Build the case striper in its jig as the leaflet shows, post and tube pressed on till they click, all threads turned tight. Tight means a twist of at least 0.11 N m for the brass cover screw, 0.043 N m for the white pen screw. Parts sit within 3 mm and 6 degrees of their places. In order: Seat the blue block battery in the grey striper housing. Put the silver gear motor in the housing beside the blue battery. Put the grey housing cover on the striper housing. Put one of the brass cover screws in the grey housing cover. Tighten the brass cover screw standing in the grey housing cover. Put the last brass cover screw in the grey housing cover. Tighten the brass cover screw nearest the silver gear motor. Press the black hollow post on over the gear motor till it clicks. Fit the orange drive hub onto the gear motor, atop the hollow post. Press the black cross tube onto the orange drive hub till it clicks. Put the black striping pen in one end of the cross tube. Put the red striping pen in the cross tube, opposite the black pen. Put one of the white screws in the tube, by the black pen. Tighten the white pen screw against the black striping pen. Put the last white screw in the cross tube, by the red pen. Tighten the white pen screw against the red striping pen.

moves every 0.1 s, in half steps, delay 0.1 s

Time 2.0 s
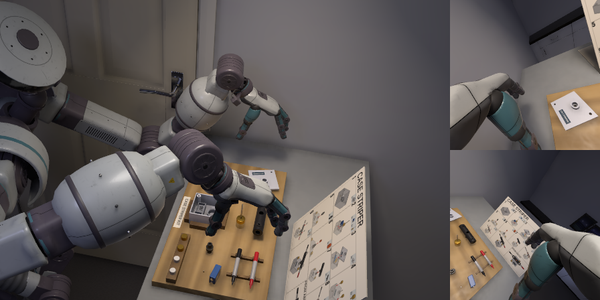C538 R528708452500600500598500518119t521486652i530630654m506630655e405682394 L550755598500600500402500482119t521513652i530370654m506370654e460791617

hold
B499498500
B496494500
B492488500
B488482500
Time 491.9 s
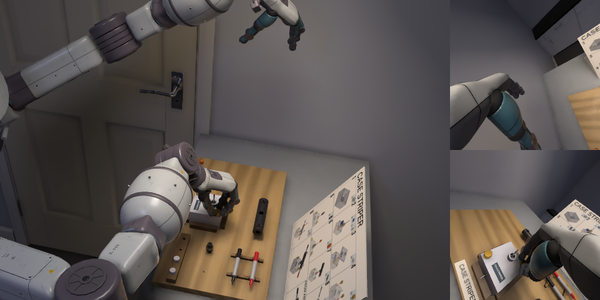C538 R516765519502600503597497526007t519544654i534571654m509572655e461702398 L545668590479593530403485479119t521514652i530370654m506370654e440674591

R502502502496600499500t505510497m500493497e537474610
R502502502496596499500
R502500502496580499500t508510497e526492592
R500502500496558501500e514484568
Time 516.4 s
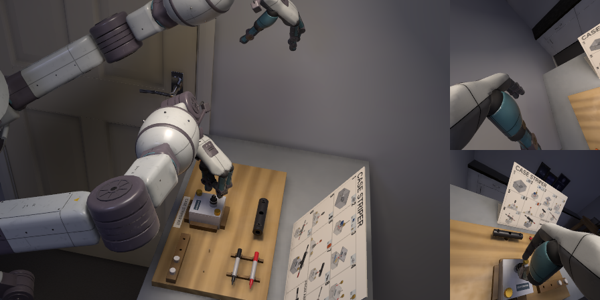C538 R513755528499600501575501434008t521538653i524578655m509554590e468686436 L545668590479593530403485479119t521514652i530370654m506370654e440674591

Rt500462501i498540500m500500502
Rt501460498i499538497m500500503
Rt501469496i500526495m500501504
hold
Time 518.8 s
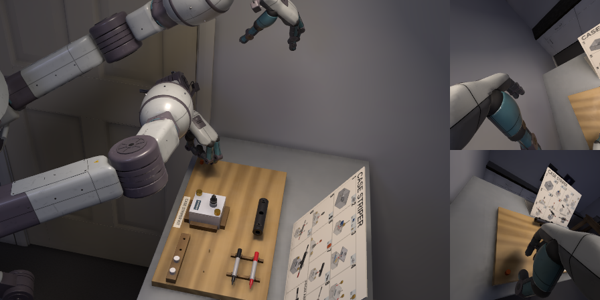C538 R504772581498600500575501434021t524526634i526581636m509555593e468700486 L545668590479593530403485479119t521514652i530370654m506370654e440674591

R493524537500500500500
R496512524
R496506509t500502500
hold
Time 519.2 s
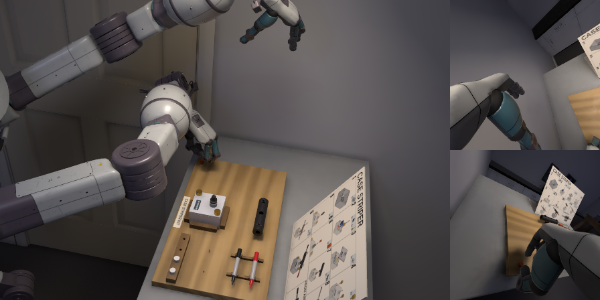C538 R503776587498600500575501434013t524534633i526580636m509555593e467709493 L545668590479593530403485479119t521514652i530370654m506370654e440674591

Rt500502500
Rt500500499i500498499m500500499
Rt501504498i501494497m500499497
R500506500t500502500i500500499m500499500
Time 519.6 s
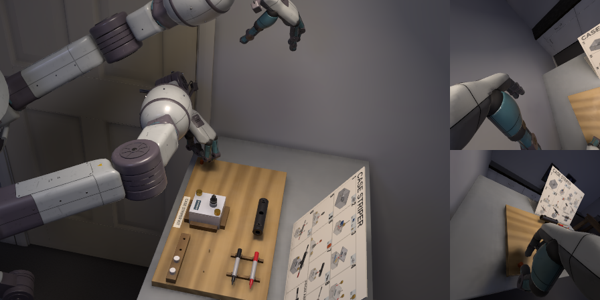C538 R503776587498600500575501434011t524535633i526579635m509555593e467709493 L545668590479593530403485479119t521514652i530370654m506370654e440674591

R500516500t500503500i500498500m500500499
R500526500t500500501i499503501m500500501
R500526502
R500524502i500502501
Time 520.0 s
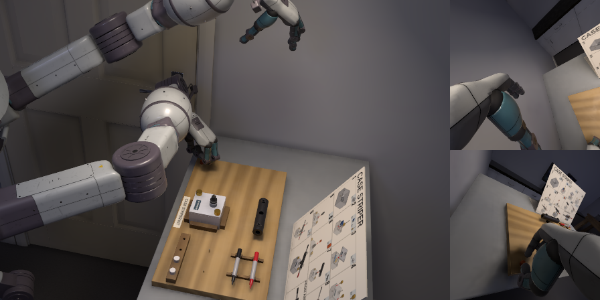C538 R503779587498600500575501434007t524538633i526578635m509554592e467710494 L545668590479593530403485479119t521514652i530370654m506370654e440674591

R500520500
R500514500
hold
hold
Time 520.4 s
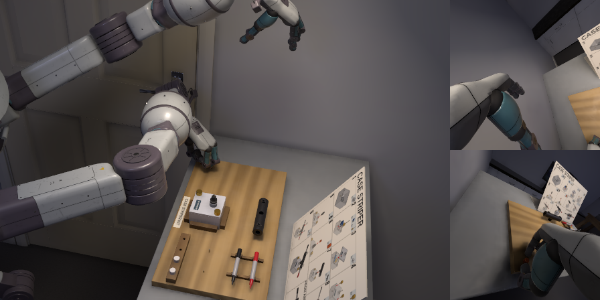C538 R503783588498600500575501434008t524538633i526579635m509554592e468713494 L545668590479593530403485479119t521514652i530370654m506370654e440674591

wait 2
Rt500502500i500498500
Rt500505500i500495500
Ri500495500
Ri501495500
Rt500502500i501495500
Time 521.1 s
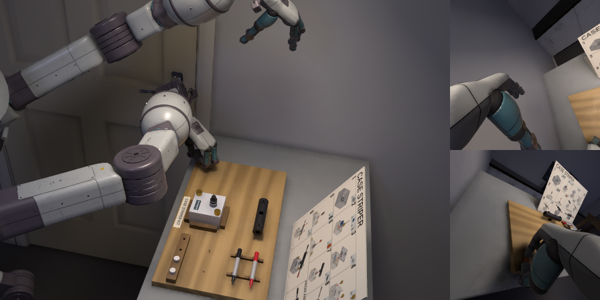C538 R503783588498600500575501434002t524542633i527574636m509554592e468713494 L545668590479593530403485479119t521514652i530370654m506370654e440674591

Rt500502500i501495500
Rt500499499i500499499
Rt500501498i500498498m500500498
R500500500t501503498m500499496
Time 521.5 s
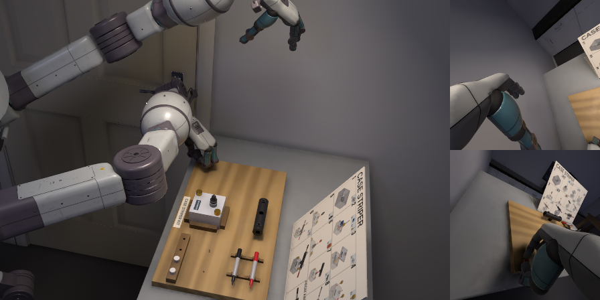C538 R503783588498600500575501434001t524542633i527571635m509554592e467713494 L545668590479593530403485479119t521514652i530370654m506370654e440674591

R500492500t501504499i501497499
R500484500m500500496
R501480494m500500496
R502478486i500496498m500500496
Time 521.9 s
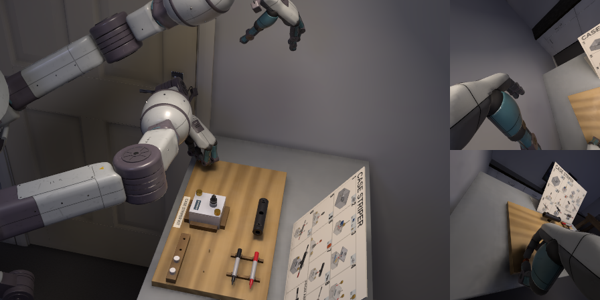C538 R503781588498600500575501434000t524543632i528571635m509554587e467712494 L545668590479593530403485479119t521514652i530370654m506370654e440674591

R505474474m500500496e507480475
R507470463t500503499i500496499m500500496e509474463
R510466445e510460443
R513460429m500501498e508440432 Le497498504
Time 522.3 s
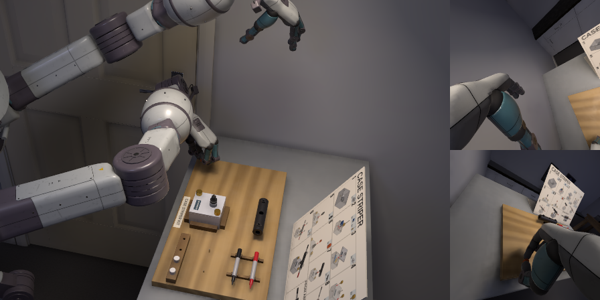C538 R504775582498600500575501434000t524543633i527571635m509554582e469709489 L545668590479593530403485479119t521514652i530370654m506370654e440674591

R513460417e508442422
R516458413e502436419
R518458410m500501499e497432416
R516460409e497448414
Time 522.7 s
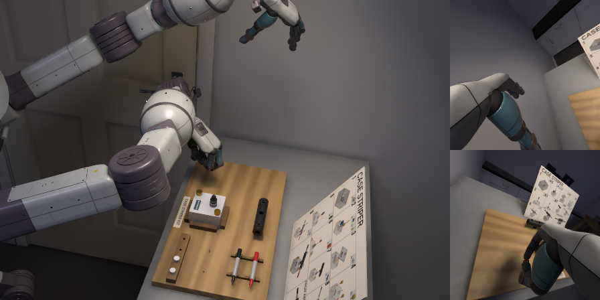C538 R507767565499600501575501434000t524543633i527570636m509555581e470697473 L545668590479593530403485479119t521514652i530370654m506370654e440674591

R515466407e500470411
R517468408e498476412
R518472410
R515478415
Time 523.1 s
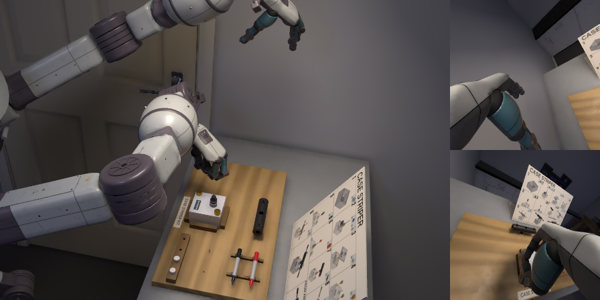C538 R510760546499600501575501434000t524543633i527570636m509555580e470688455 L545668590479593530403485479119t521514652i530370654m506370654e440674591

R514482425
R512488435e491488439
R509498449
R507506463
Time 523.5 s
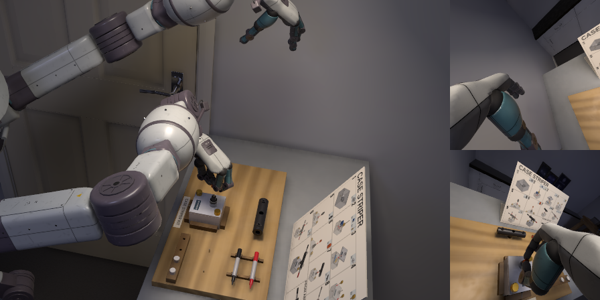C538 R512757531499600501575502434000t524543633i527570636m509555580e468686440 L545668590479593530403485479119t521514652i530370654m506370654e440674591

R504508480
R501504492
R500500500
hold
hold
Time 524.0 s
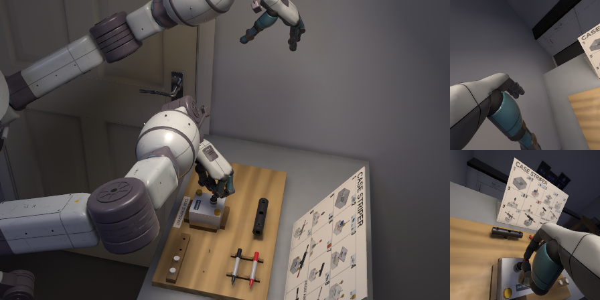C538 R513758527498600500575502434000t524543633i527570636m509555580e468687435 L545668590479593530403485479119t521514652i530370654m506370654e440674591

hold
R500504498502500500500
R500508498504498501500
R500510498504498501500
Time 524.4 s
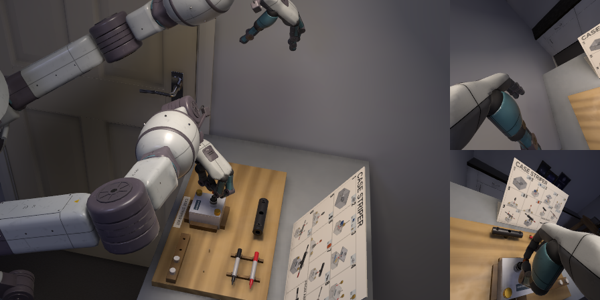C538 R513758527498600501575502434000t524543633i527570636m509555580e468687435 L545668590479593530403485479119t521514652i530370654m506370654e440674591

R500508498504500501500
R500508500
R500510500
R500510500
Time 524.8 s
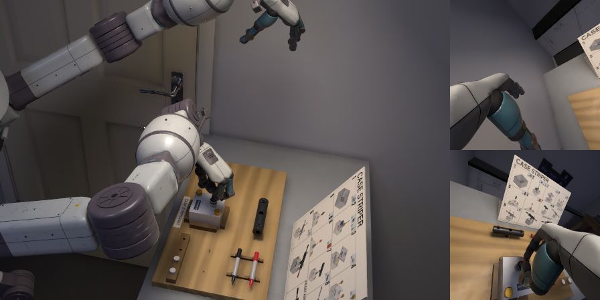C538 R513760527498600503575504434000t524543633i527570636m509555580e468688433 L545668590479593530403485479119t521514652i530370654m506370654e440674591

R500510500
hold
hold
hold
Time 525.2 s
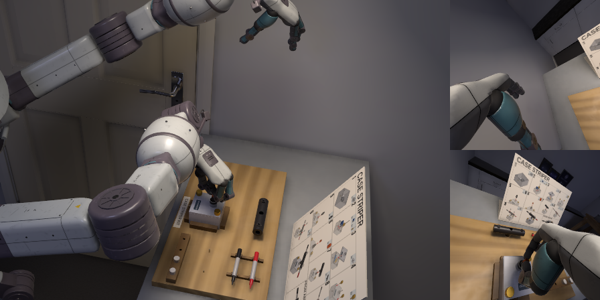C538 R513761527498600503575504434000t524543633i527570636m509555580e468689433 L545668590479593530403485479119t521514652i530370654m506370654e440674591

Rt500502500i500498499
Rt500500499i500499500
Rt500499500i500501500
hold
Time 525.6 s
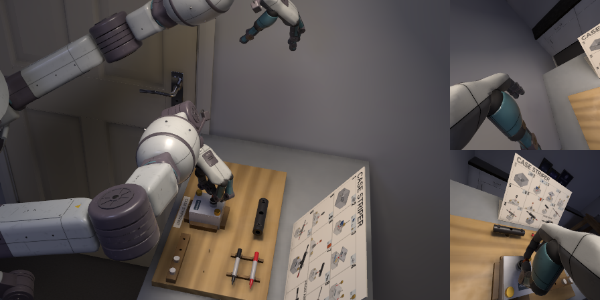C538 R513761527498600503575504434000t524542632i527571636m509555580e468689433 L545668590479593530403485479119t521514652i530370654m506370654e440674591

Rt500499500i500501500
Rt500498500i500502500
Rt500494500i499506500m500500501
Ri499507499m500499506
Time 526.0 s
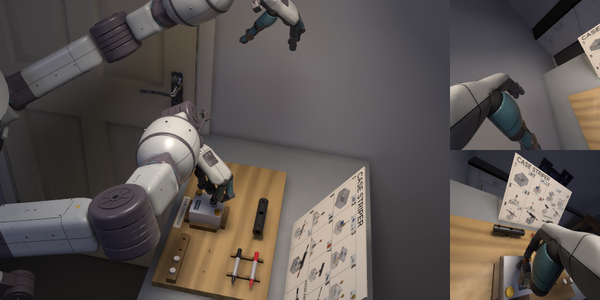C538 R513762527498600503575504434003t524540632i527573636m509555580e468689433 L545668590479593530403485479119t521514652i530370654m506370654e440674591

Rt500497501m500500507
Rt501500501i500502500m500500508
R500492500t501501500m500500507
R500478500t500501500
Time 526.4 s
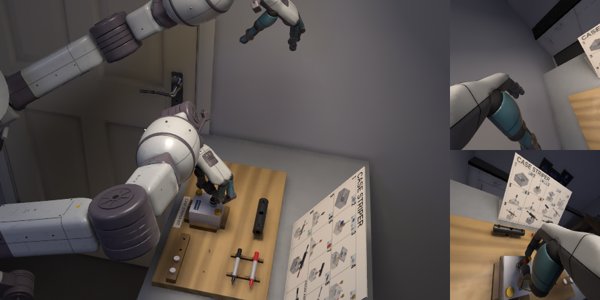C538 R513762527498600503575504434010t524536633i526579635m509555589e469689433 L545668590479593530403485479119t521514652i530370654m506370654e440674591

R502466500498500500500t500501500
R500458502494500499500m500500501e492472511
R500466502
R500480502
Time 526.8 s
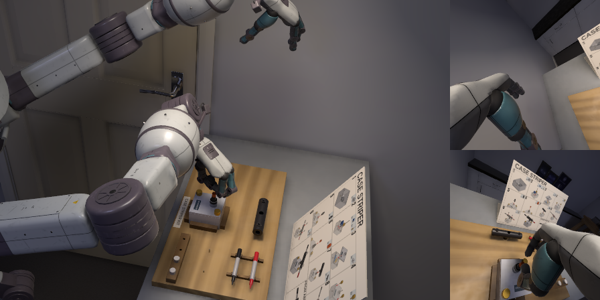C538 R513754527498600501575502434009t524537633i526579635m509554592e468686434 L545668590479593530403485479119t521514652i530370654m506370654e440674591

hold
hold
hold
Rt500499501i500501502m499500501
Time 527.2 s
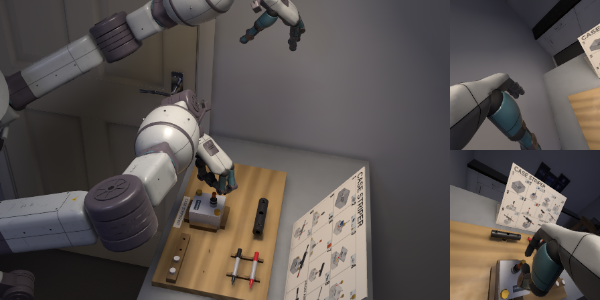C538 R513753527498600501575502434009t524537633i526579635m509554592e467685434 L545668590479593530403485479119t521514652i530370654m506370654e440674591

Rt500492509i499512512m499501514
Rt501477519i501531519m498516541
Rt499460518i506542514m499553556
Rt500460508i506534504m501569543
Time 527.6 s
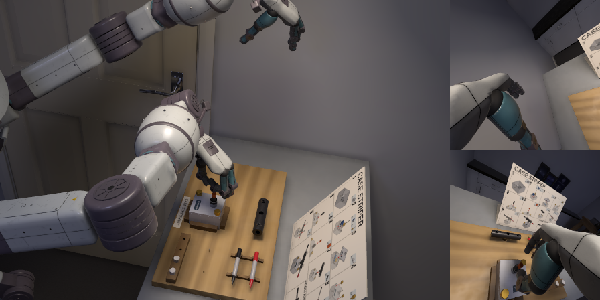C538 R513753527498600501575502434041t525521649i526603653m507562624e467685434 L545668590479593530403485479119t521514652i530370654m506370654e440674591

Rt497474500i506517499m502553518
Rt498488498i503506499m502528502
Rt498496499
hold
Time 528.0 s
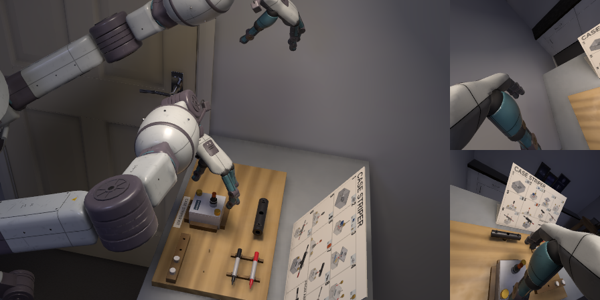C538 R513753527498600501575502434119t522487652i533630654m509628655e467685434 L545668590479593530403485479119t521514652i530370654m506370654e440674591

R509498497500496500500t500505501i500495501m500495500
R525494496500488500500t500508501i500491501m500491500
R541494495500482500500t500511501i500490500m500489500
R552494495500480500500t499510500i501490500m500489500
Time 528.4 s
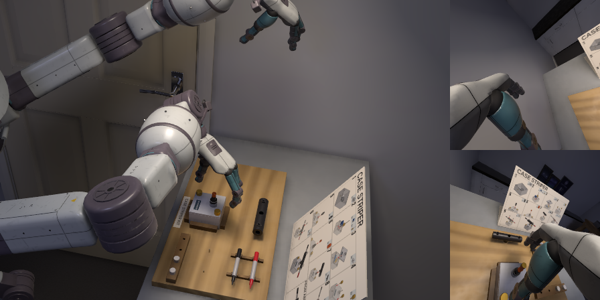C538 R516752527498600500579502438108t522493653i533622655m509622655e467685434 L545668590479593530403485479119t521514652i530370654m506370654e440674591

R556500496500478500500t499510500i501490500m500489500e499504486
R558504496500476498500t500510500i500490500m500489500e499506484
R558510494502474498500t500511500i500490500m500490500e501512482
R560518495502474498500t500511500i500490500m500490500
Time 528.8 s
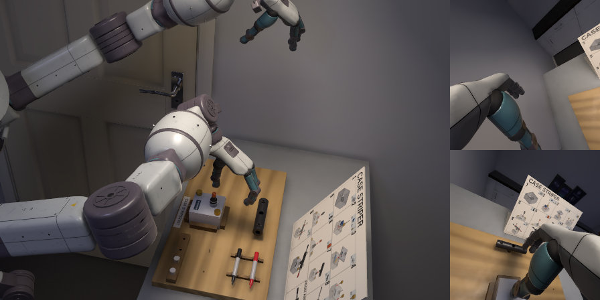C538 R528753526498600500588502452082t521506653i534608655m509608655e467686431 L545668590479593530403485479119t521514652i530370654m506370654e440674591

R560524493502474498500t500511500i500489500m500489500
R558528494500476498500t500510500i500489500m500489500
R554530496500476500500t500509500i500489500m500489500
R549528497502478498500t500509500i500495500m500495500e504522489
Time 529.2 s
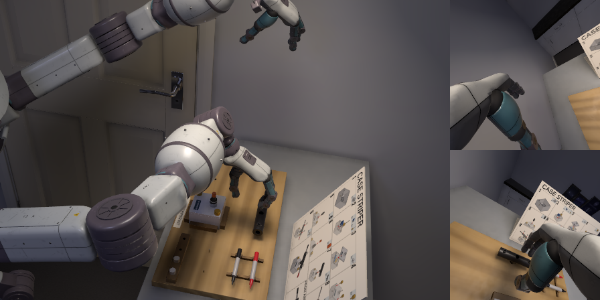C538 R540758525498600500595502468054t521520653i534595655m509594655e468691428 L545668590479593530403485479119t521514652i530370654m506370654e440674591

R541528495502482498500t500507500i500495500m500495500
R531524496502486498500t500501499m500497499
R521520498t500499500i500498500m500498500
R510510500500496498500t500502500i500499500
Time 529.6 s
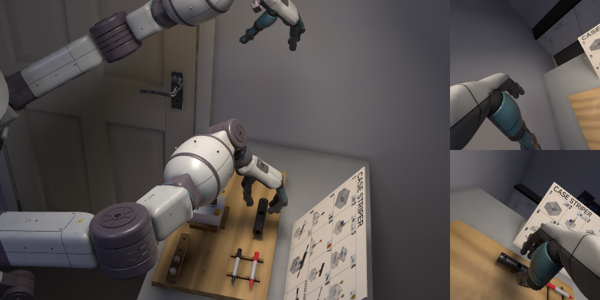C538 R548763524498600500598502480042t521526653i534588655m509588654e469696427 L545668590479593530403485479119t521514652i530370654m506370654e440674591

Rt500502500i500498500m500499500
Rt500501500i500499500
Rt500501500
Ri500501500
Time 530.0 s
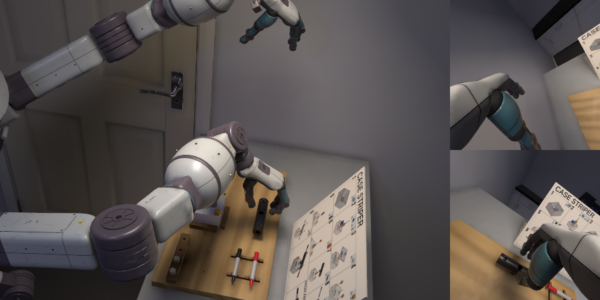C538 R548764524499600500598501481039t521527653i534587655m509587654e469697427 L545668590479593530403485479119t521514652i530370654m506370654e440674591

R500504500
R500514500
R498526498502502500500
R498532498
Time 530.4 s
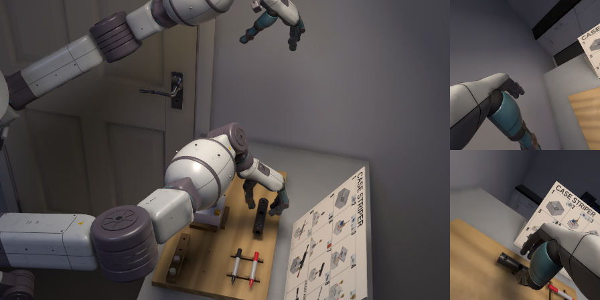C538 R548765524499600500598501481039t521528653i534588655m509587654e469697426 L545668590479593530403485479119t521514652i530370654m506370654e440674591

R498530500e502512498
R498526500e502504502
R500520500
R500512500
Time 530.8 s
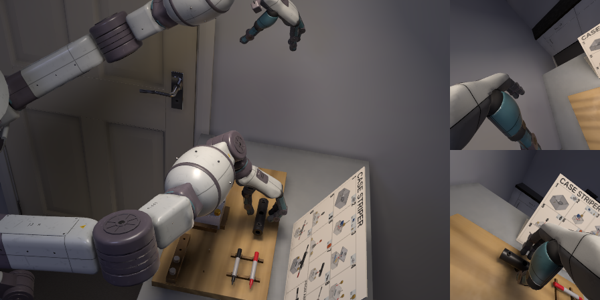C538 R548771524498600501598502480039t521528653i534588655m509587654e470700426 L545668590479593530403485479119t521514652i530370654m506370654e440674591

hold
hold
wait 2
Rt500501500i500497500m500499500
Rt500505500i500494500m500495500
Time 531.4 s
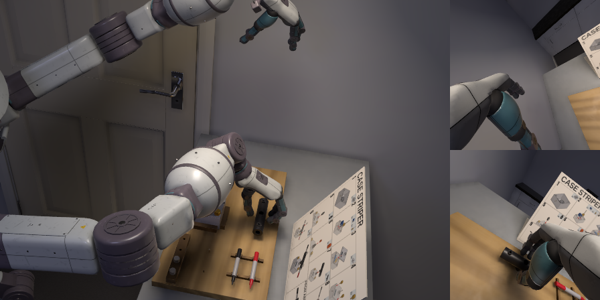C538 R548772524499600501598502480039t521528653i534588655m509587654e470700426 L545668590479593530403485479119t521514652i530370654m506370654e440674591

Ri500494500
Rt500504500i500494500m500495500
Rt500504500i500494500m500495500
Ri500494500m500495500
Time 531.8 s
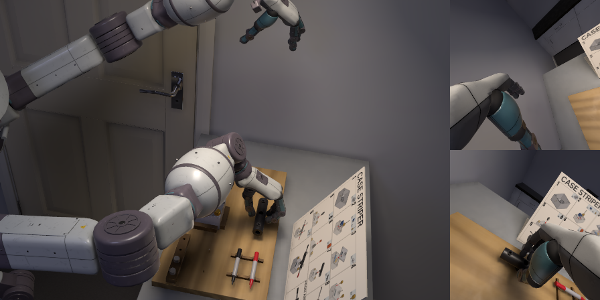C538 R548772524499600501598502480028t522533653i534581655m509582654e470700426 L545668590479593530403485479119t521514652i530370654m506370654e440674591

Rt500504500i500499499m501500500
Rt500505499i499495499m500498499
Rt501512497i499492498m500494498
Rt502518495i498489497m499491497
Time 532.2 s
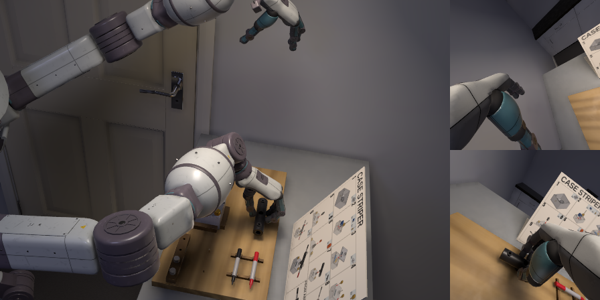C538 R548772524499600501598502480024t521535653i534579655m509580655e470700426 L545668590479593530403485479119t521514652i530370654m506370654e440674591

R500498500m499491496
R498488500t502518495i498488496m499490496
R494474501
R484462501m500491497
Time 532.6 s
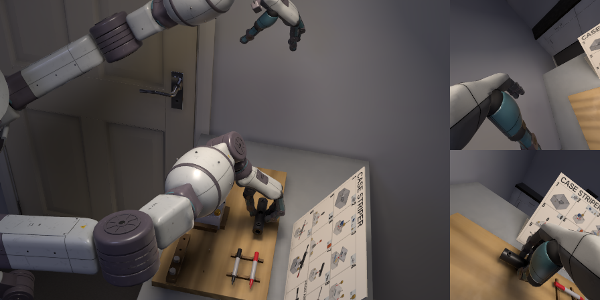C538 R548771524499600501598502480022t522536653i533578655m509578654e470700426 L545668590479593530403485479119t521514652i530370654m506370654e440674591

R473458501i499489497
R459454505e490470490
R446448506e488464490
R434444506e486462487
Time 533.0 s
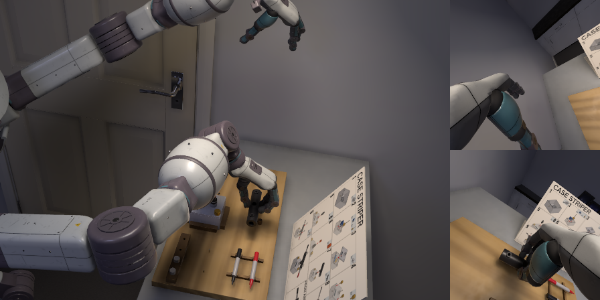C538 R541762524499600501598501480021t522536653i534577655m509578654e469696424 L545668590479593530403485479119t521514652i530370654m506370654e440674591

R430444508e486466487
R426444507e484460489
R424450506500502502500
R430454508
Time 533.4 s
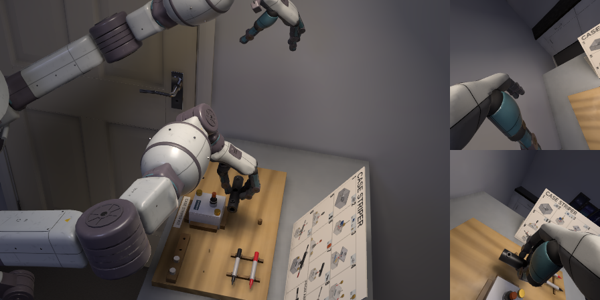C538 R527751526499600501598501480021t522536653i534576655m509577654e465688421 L545668590479593530403485479119t521514652i530370654m506370654e440674591

R437468509
R452482506
R465496504e496488501
R481500503
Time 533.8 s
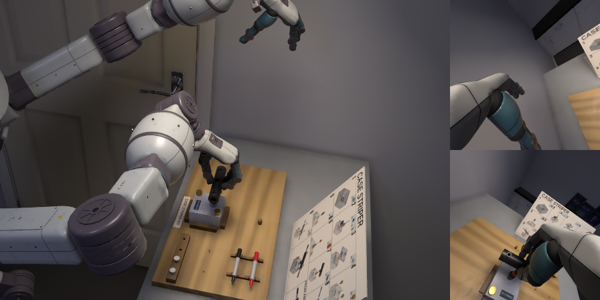C538 R515745527499600501598501479021t522536653i534576655m509577654e463684420 L545668590479593530403485479119t521514652i530370654m506370654e440674591

R491500503
hold
hold
R502506498502502498500t502524492i498488496m499491496
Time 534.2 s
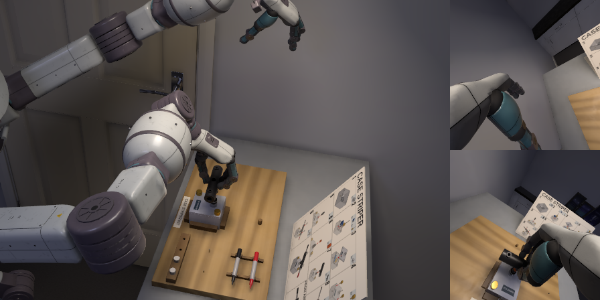C538 R513745527498600501598502479021t522536653i534576655m509577654e463682420 L545668590479593530403485479119t521514652i530370654m506370654e440674591

R502510498505504495500t504537485i497481493m499484493
R502514498505504495500t506544481i496478491m498481491
R500514500t506544481i496476491m498479491
R500516500
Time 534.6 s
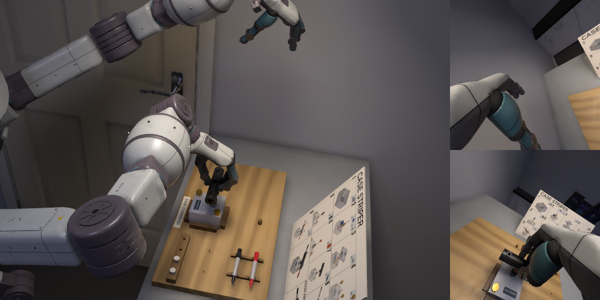C538 R514747527501600504597500477019t521537653i534576655m508577654e463684419 L545668590479593530403485479119t521514652i530370654m506370654e440674591

R500524500t506544480
R502530498
R502536498
hold
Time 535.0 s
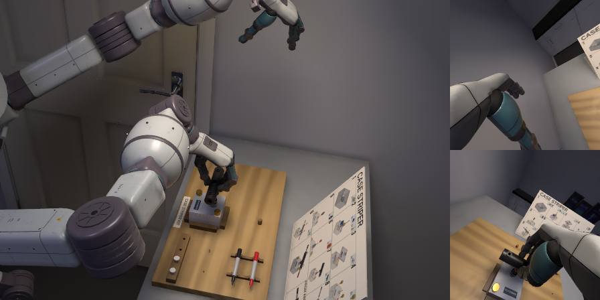C538 R514747527502600505597499477019t521537653i535576655m508577654e463685418 L544667590479593530403485479119t521514652i530370654m506370654e440674591

R502536500
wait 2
R502530498
R502524500
R502518500
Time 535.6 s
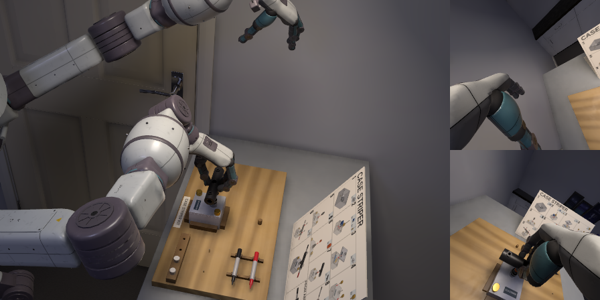C538 R513747527502600505597499477019t521538653i535576655m508577654e463685418 L544667590479593530403485479119t521514652i530370654m506370654e440674591

R502512500e499496504
R500506500500500500500
R500502500
R500496498
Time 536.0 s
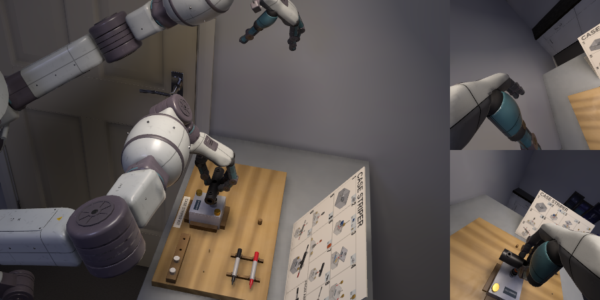C538 R514747528502600504597499477019t521538653i535576655m508577654e463684419 L545668590479593530403485479119t521514652i530370654m506370654e440674591

R500492500
R500490500
hold
hold
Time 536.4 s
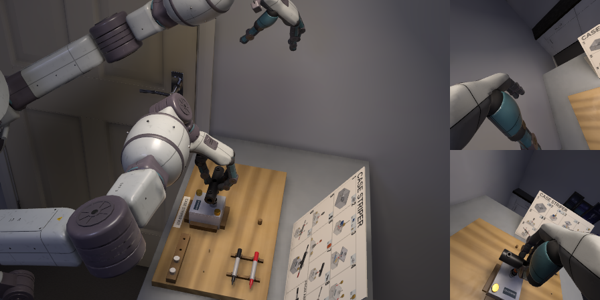C538 R514746527502600504597499477018t521537653i535576655m508577654e463683418 L545668590479593530403485479119t521514652i530370654m506370654e440674591

hold
R504502501501498508500
R506504501501498516500
R508504501501500514500
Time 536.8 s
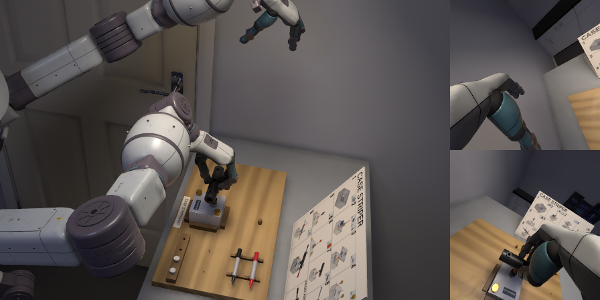C538 R514745527500600504597501478018t521537653i535576655m508577654e463684418 L545668590479593530403485479119t521514652i530370654m506370654e440674591

R504506501501500508500
R502506500
R500506500
R500506500
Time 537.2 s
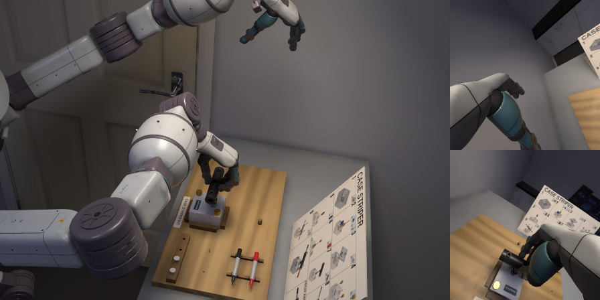C538 R514747528492600505597509478018t521537653i535576655m508577654e464685419 L545668590479593530403485479119t521514652i530370654m506370654e440674591

R500508500
hold
hold
hold
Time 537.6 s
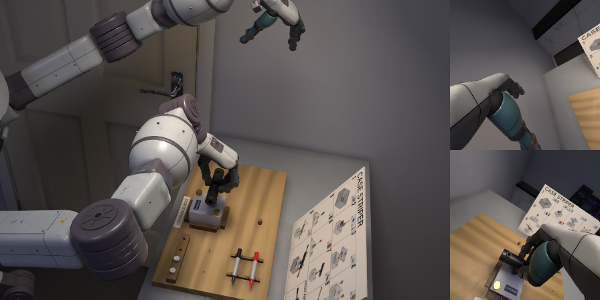C538 R514748528493600505597508478018t521537653i535576655m508577654e464686419 L545668590479593530403485479119t521514652i530370654m506370654e440674591

hold
hold
R500506498e498496500
R500514498
